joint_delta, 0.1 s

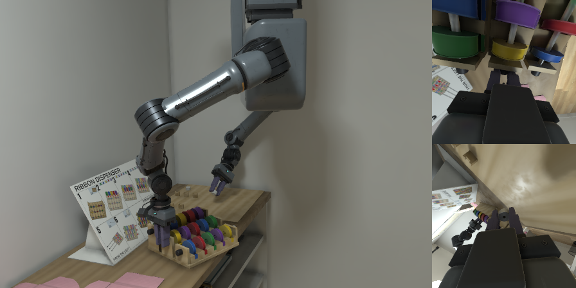R joints -46 47 12 83 -51 27 110, 186 -423 85, 42 65 -64, -69 -23 -69, 24. L joints 66 14 -118 85 -54 -20 24, 373 68 70, 0 0 -100, -70 72 -1, 19. Torso joints 762. Base. Camera 205 1434 677, -2 -98 -20, -100 2 -3

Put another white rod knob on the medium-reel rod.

R495441486506503549483477 L499500499499500500499481 B500500500
